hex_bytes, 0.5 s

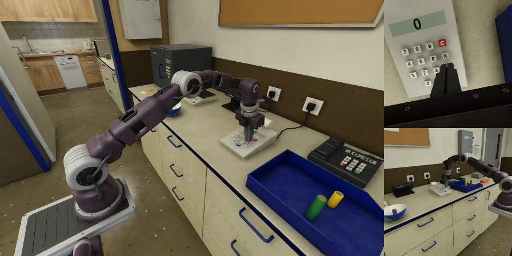R 258 432 611, 19 97 13, 56 0 -83, 1. Camera 509, 0 53 85, 100 0 0

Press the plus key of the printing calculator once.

7E2801957800800800FFF
